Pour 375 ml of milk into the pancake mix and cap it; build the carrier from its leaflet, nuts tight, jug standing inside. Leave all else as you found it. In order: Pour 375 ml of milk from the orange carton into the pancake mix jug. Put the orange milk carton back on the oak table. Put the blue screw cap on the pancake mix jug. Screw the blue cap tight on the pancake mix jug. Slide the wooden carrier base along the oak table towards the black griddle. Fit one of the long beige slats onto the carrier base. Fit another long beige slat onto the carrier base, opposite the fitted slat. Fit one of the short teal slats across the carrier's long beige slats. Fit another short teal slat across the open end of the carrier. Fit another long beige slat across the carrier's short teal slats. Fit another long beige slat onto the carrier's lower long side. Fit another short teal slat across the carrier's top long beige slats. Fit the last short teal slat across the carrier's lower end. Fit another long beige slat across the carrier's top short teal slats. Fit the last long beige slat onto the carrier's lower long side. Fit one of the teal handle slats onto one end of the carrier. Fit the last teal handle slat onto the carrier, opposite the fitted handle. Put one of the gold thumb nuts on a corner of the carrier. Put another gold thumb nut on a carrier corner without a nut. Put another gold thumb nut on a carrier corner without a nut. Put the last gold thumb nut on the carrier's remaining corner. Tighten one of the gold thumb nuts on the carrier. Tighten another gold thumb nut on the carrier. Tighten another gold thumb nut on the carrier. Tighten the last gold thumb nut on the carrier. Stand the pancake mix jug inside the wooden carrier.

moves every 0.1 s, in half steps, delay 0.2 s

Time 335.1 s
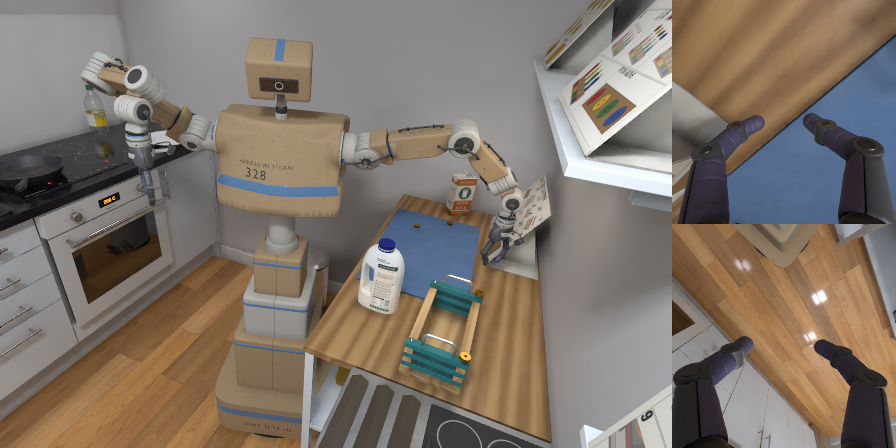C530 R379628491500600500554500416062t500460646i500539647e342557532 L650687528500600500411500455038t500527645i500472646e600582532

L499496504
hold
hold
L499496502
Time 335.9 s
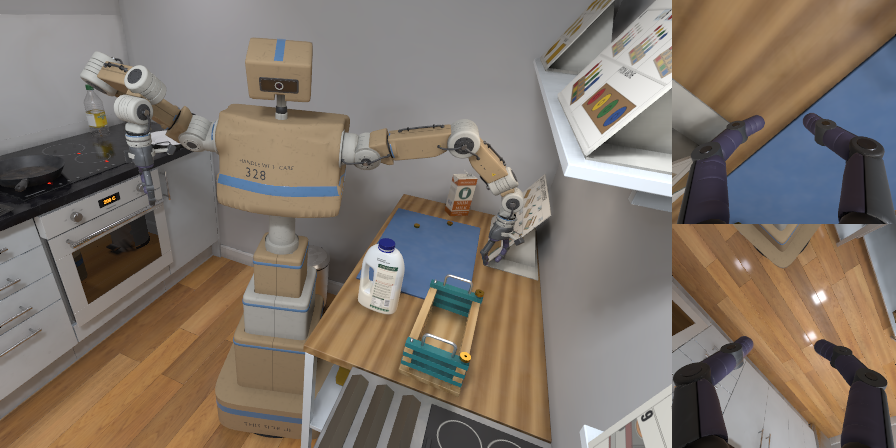C530 R379628492500600500554500416062t500460646i500539647e342557532 L650687528500600500411500455038t500527645i500472646e600582532

B499501528
B499501542
B499501555
B499501565
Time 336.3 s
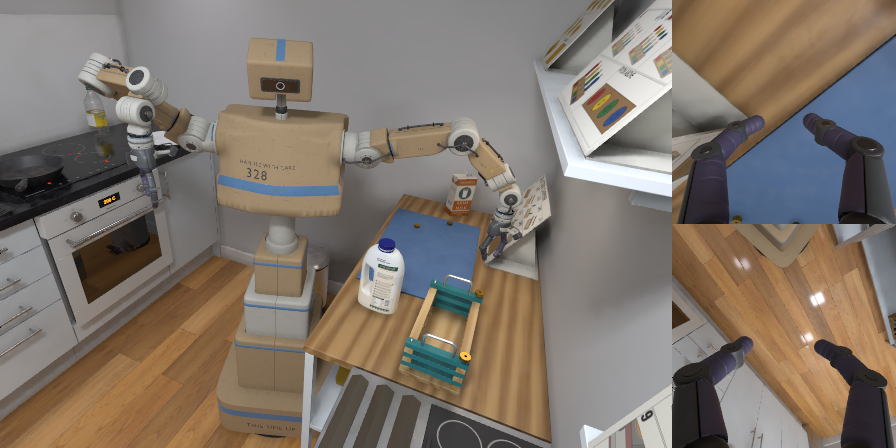C530 R383628487500600500559500419062t500460646i500539647e344557527 L652687539500600500413500450038t500527645i500472646e601582538

B498501574
B498501576
B498501576
B499501572
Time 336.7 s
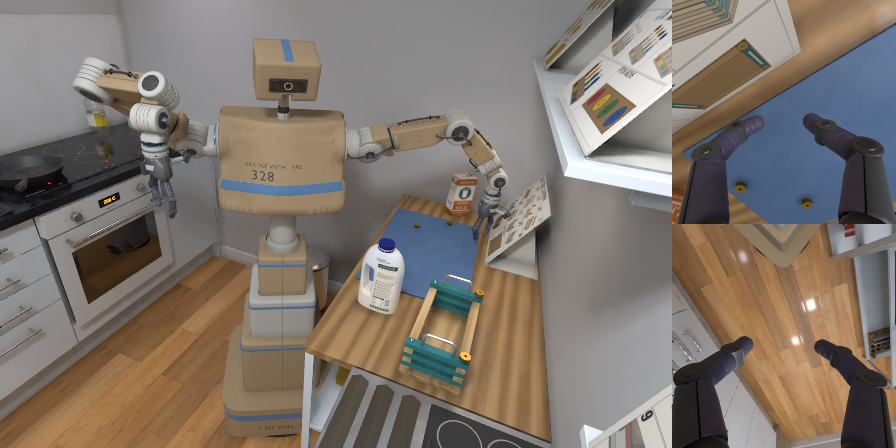C530 R399628474500600500573500432062t500460646i500539647e352557507 L652687576500600500424500434038t500527645i500472646e603582564

B499501565
B499501554
B499501543
B499501529
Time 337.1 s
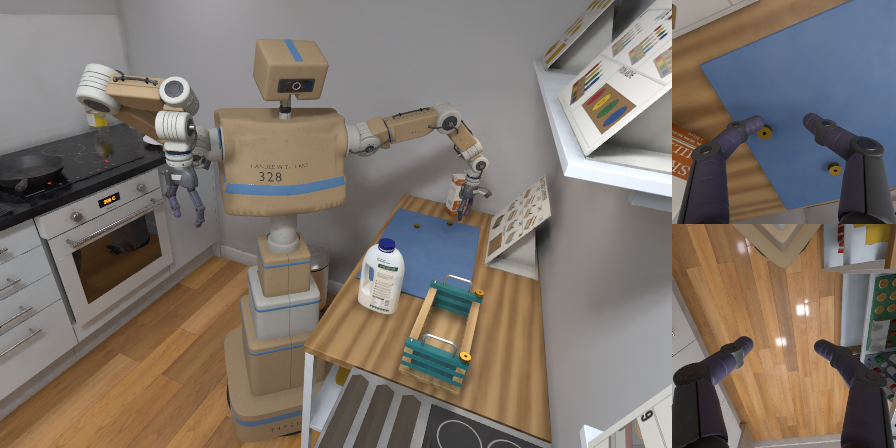C530 R417628464500600500585500447062t500460646i500539647e365557486 L646687614500600500439500421038t500527645i500472646e600582593

hold
hold
hold
hold
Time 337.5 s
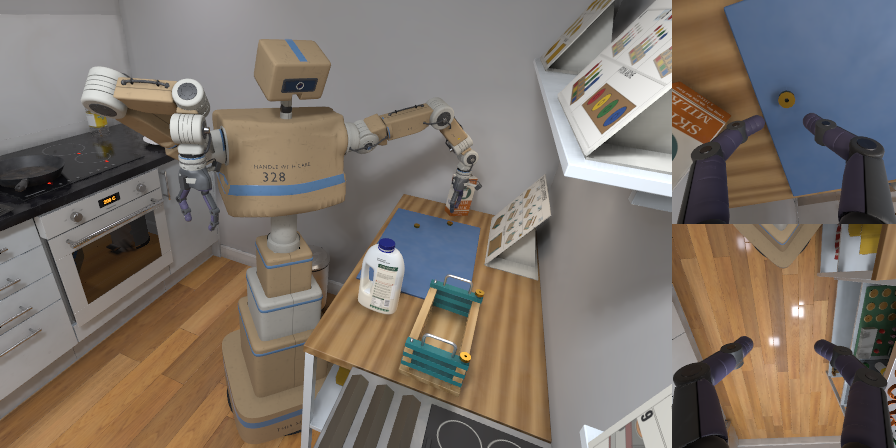C530 R424628461500600499588500453062t500460646i500539647e372557478 L642687627500600500444500417038t500527645i500472646e596582605

hold
hold
L494530500
L491564498
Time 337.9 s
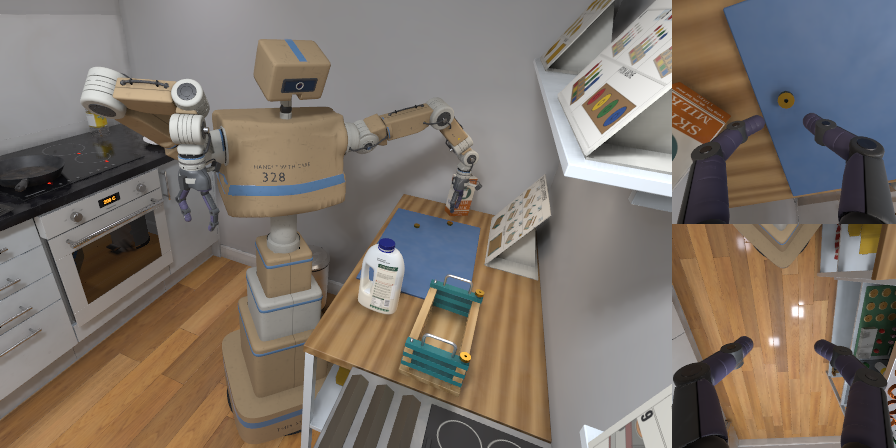C530 R424628461500600499588500453062t500460646i500539647e372557478 L642687627500600500444500417038t500527645i500472646e596582605

L493574499
L497560500
L497542500
L497528500
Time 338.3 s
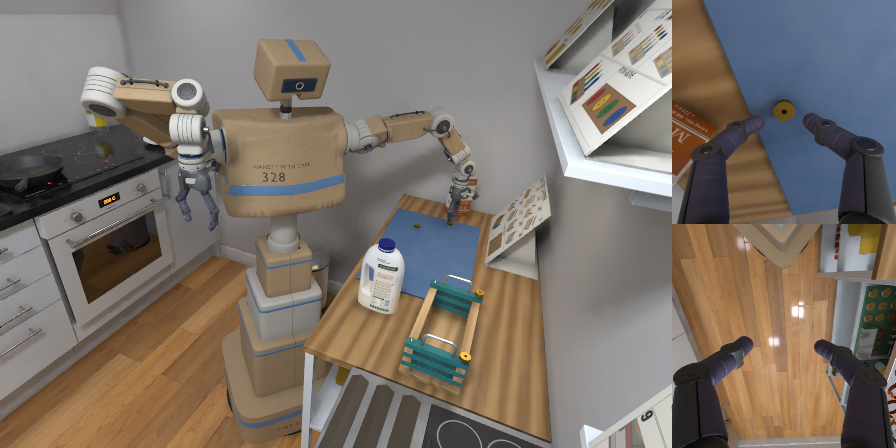C530 R424628461500600499588500453062t500460646i500539647e372557478 L641699626499600500444500417038t500527645i500472646e598590607

L497512500
hold
hold
hold
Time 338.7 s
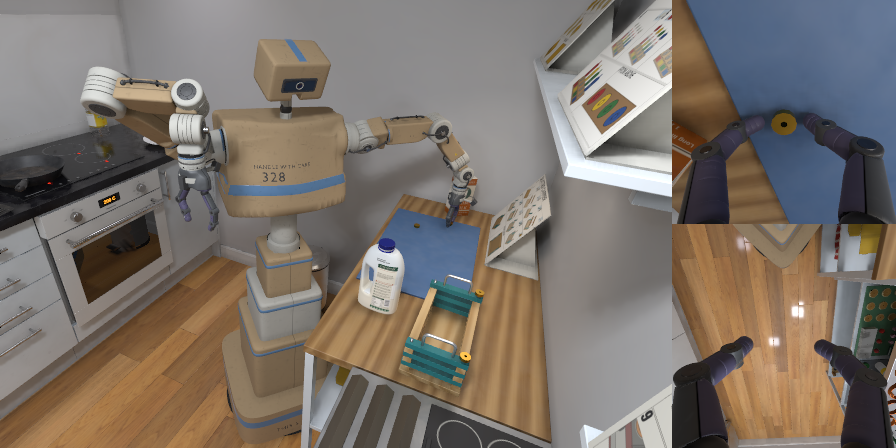C530 R424628461500600499588500453062t500460646i500539647e372557478 L641705626499600500444500417038t500527645i500472646e598596608

Lt500496500i500505500
L496496502498500499500
hold
Lt500496500i500505500
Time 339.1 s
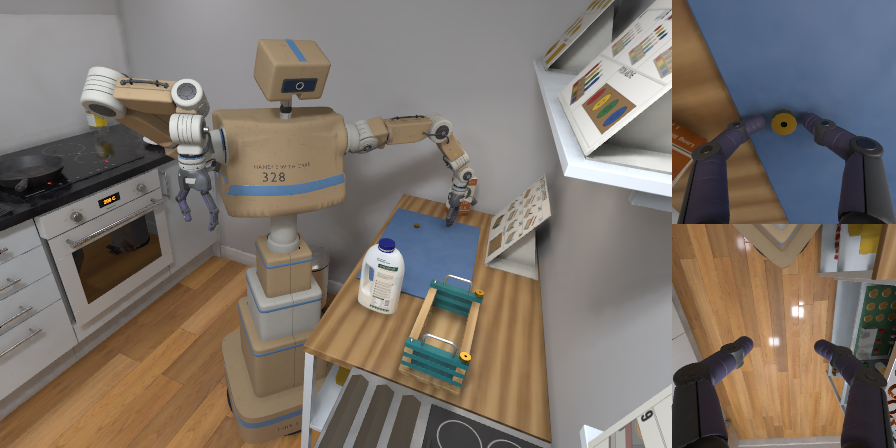C530 R424628461500600499588500453062t500460646i500539647e372557478 L641705626500600500444500417035t500526645i500474646e598596608

Li500505500
Lt500496500
Lt500496500i500505500
Li500505500
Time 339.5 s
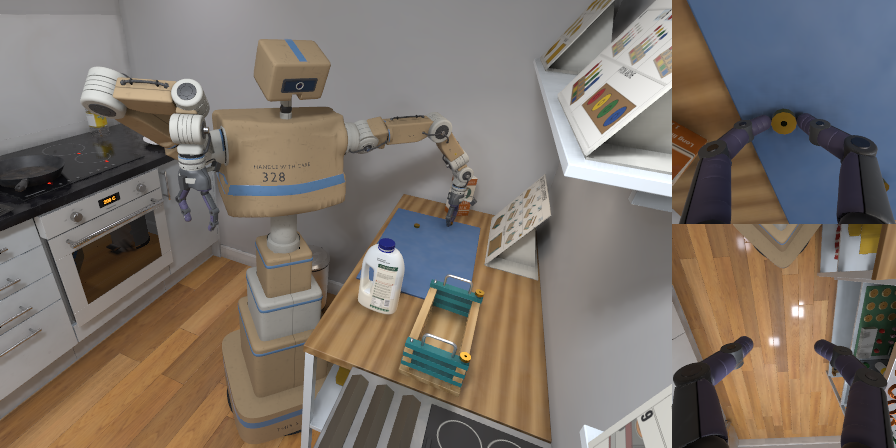C530 R424628461500600499588500453062t500460646i500539647e372557478 L641705626500600500444500417025t500521645i500480646e598596608

Lt500499500i500503499
Lt500495498i500509496
Lt500491496i500516493
Lt500489496i500517493
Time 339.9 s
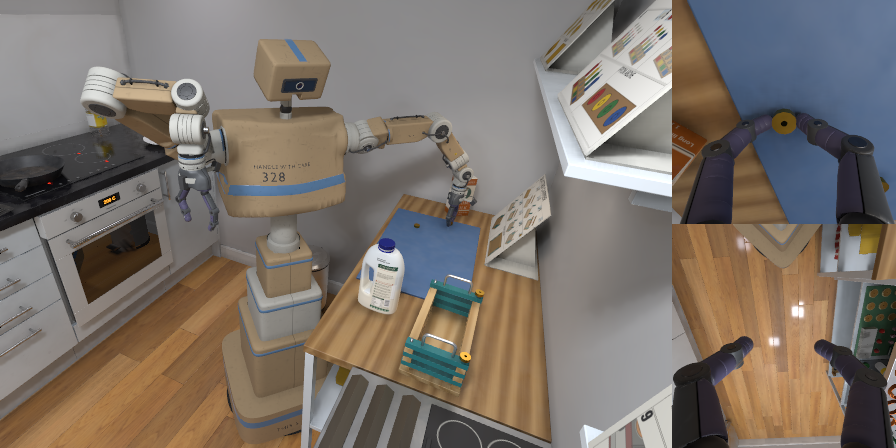C530 R424628461500600499588500453062t500460646i500539647e372557478 L641705626500600500444500417022t500520646i500481647e598596608

Lt500488496
Lt500489496i500516494
hold
hold
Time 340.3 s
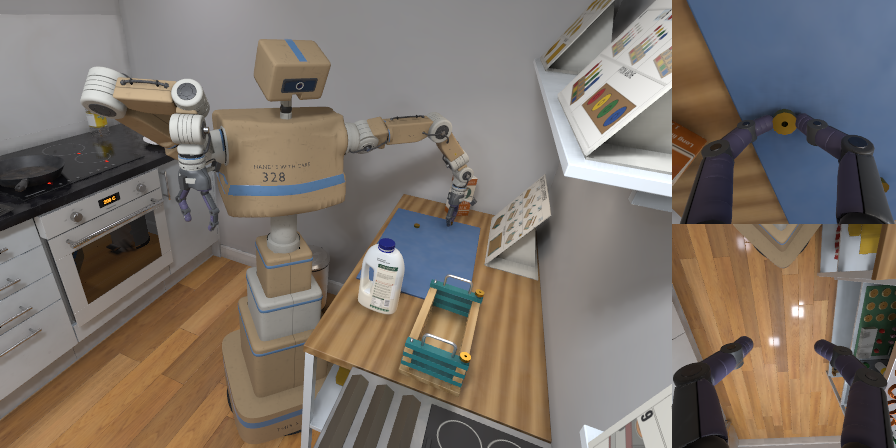C530 R424628461500600499588500453062t500460646i500539647e372557478 L641705626500600500444500417019t500519645i500483646e598596608

Lt500495498i500508497
L500496500500494500500t500500501i500501500
L500496500500470500500t500502500i500498500
L497496500500448500500t500503500i500497500
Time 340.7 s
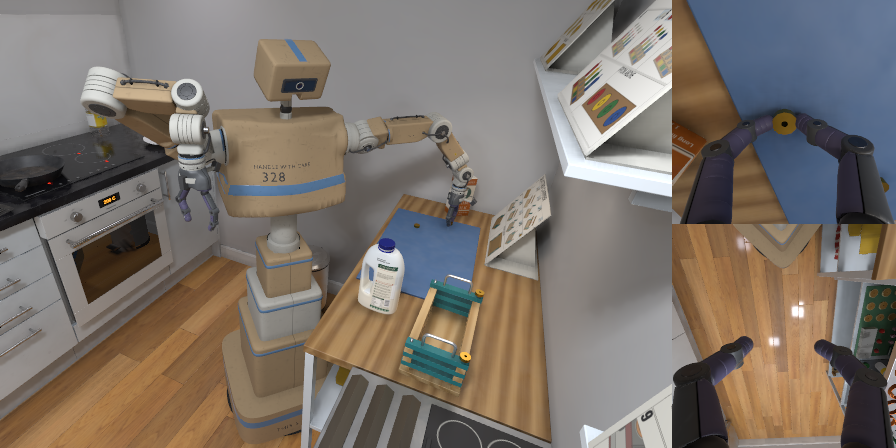C530 R424628461500600499588500453062t500460646i500539647e372557478 L641705626500600500445500417020t500519645i500483646e598596608

L496498502501458498500i500497500
hold
L497496500500498500500t500501500i500498500
Lt500501500i500498500
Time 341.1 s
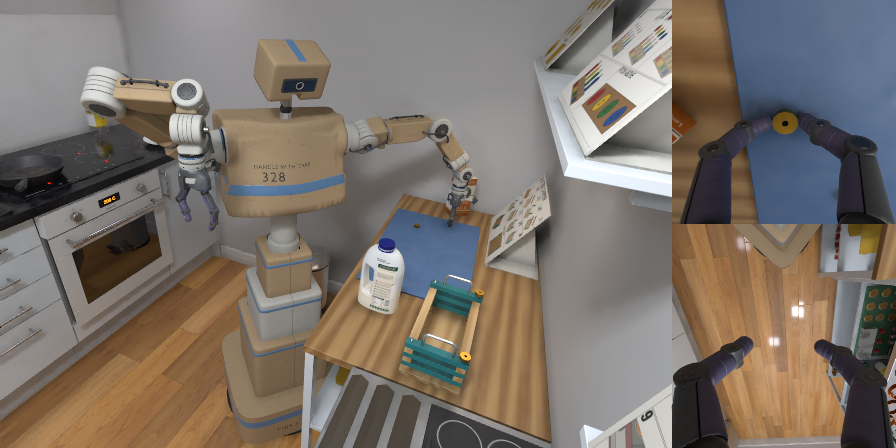C530 R424628461500600499588500453062t500460646i500539647e372557478 L641705626500600500468500405026t500522646i500480646e598596609

Li500498500
Lt500496501i500504501
Li500504500
Lt500496500i500504500
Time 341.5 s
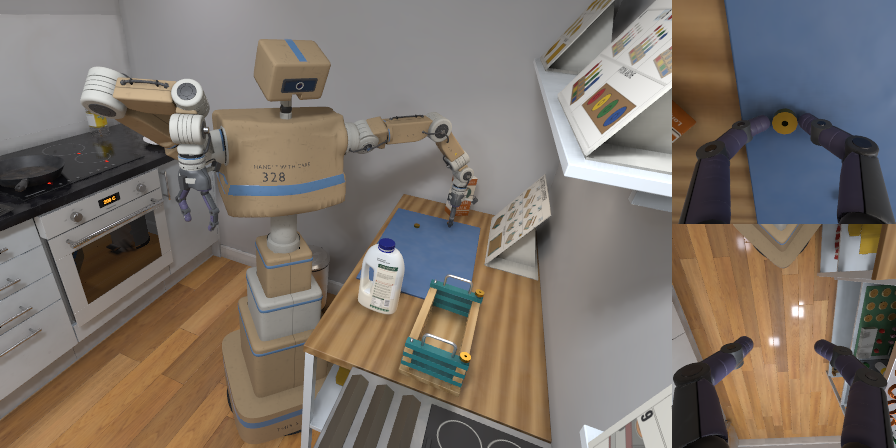C530 R424628461500600499588500453062t500460646i500539647e372557478 L641705626500600500468500405029t500523646i500478646e598596609

Lt500494500i500505500
Lt500498499i500501500
Lt500494498i500508497
Lt500490496i500515494
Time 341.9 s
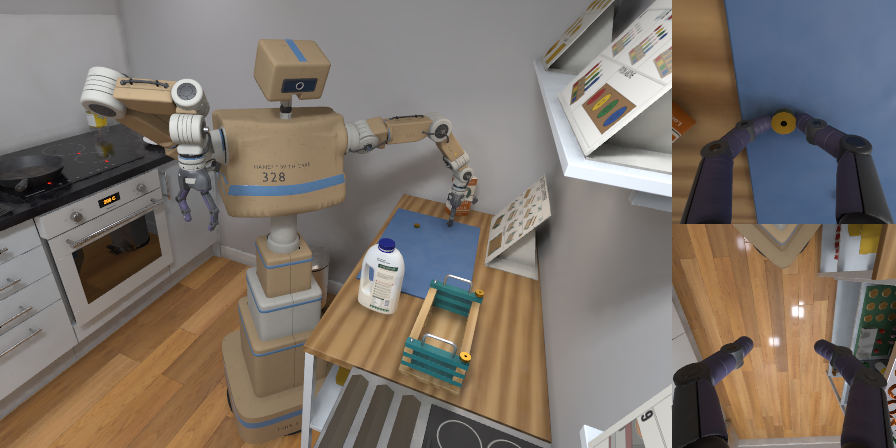C530 R424628461500600499588500453062t500460646i500539647e372557478 L641705626500600500468500405021t500519647i500481647e598596609

Lt500487495i500519492
Lt500488495i500517493
Lt500488495i500518493
hold
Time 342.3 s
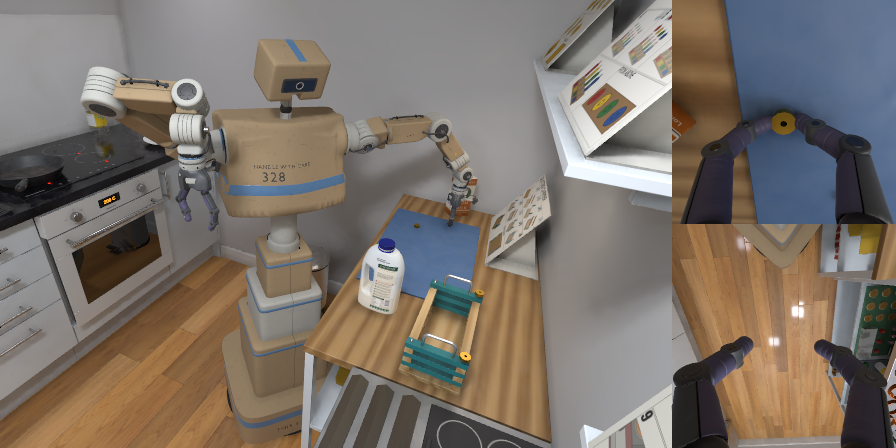C530 R424628461500600499588500453062t500460646i500539647e372557478 L641705626500600500468500405019t500518646i500482646e598596609

hold
Lt500480491i500529486
L497490500t500470483i500543473
L497462500t500467481i500545469
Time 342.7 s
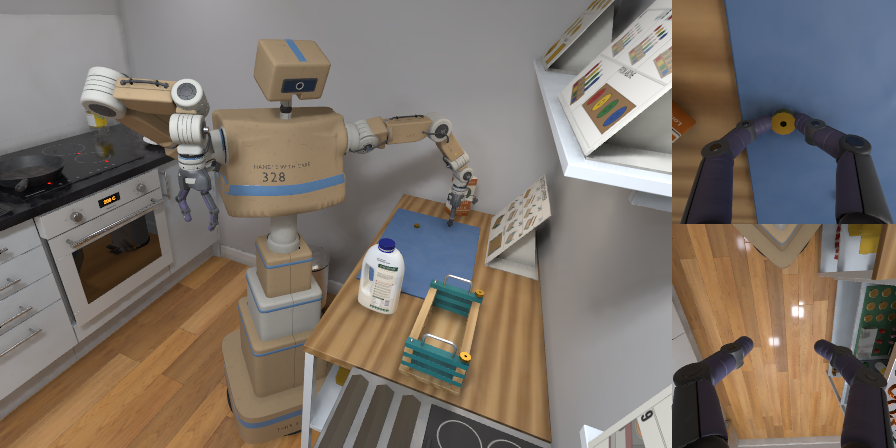C530 R424628461500600499588500453062t500460646i500539647e372557478 L641705626500600500468500405019t500517646i500482646e598596609

L499426502
L499394502
L496378502
L496386502i500545469
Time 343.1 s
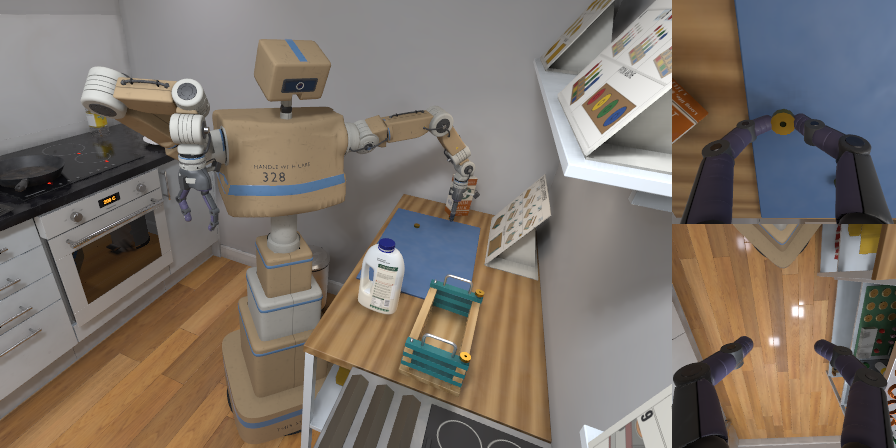C530 R424628461500600499588500453062t500460646i500539647e372557478 L641695626500600500468500405017t500516645i500483646e598590607

L497406503
L499444502
hold
hold
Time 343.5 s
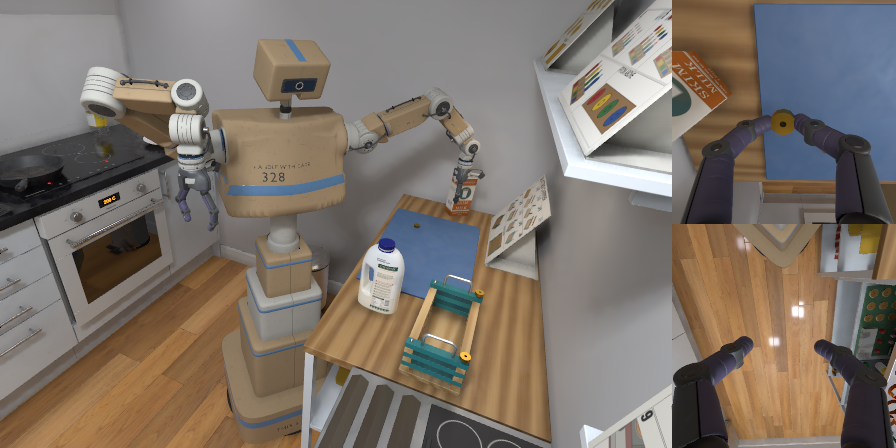C530 R424628461500600499588500453062t500460646i500539647e372557478 L641674626501600500468500405017t500516645i500483646e593574604

hold
hold
B500500495
B500500484
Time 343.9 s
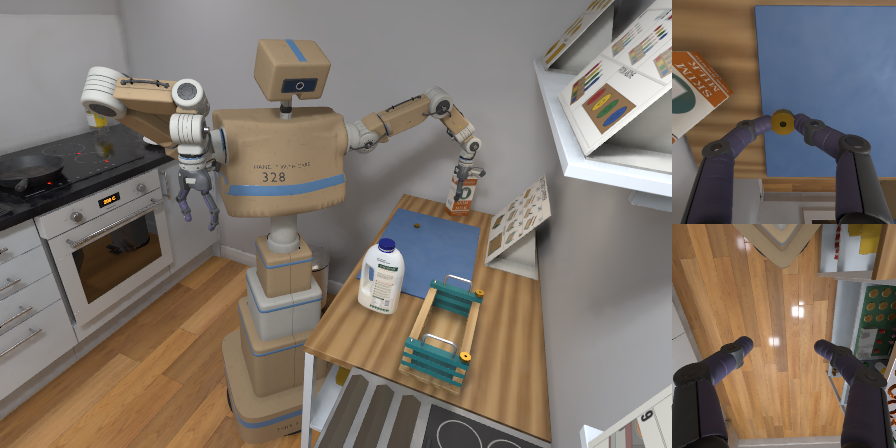C530 R424628461500600499588500453062t500460646i500539647e372557478 L641674626500600500468500405017t500516645i500483646e593572604

B500500471
B500499460
B500499449
B501499440
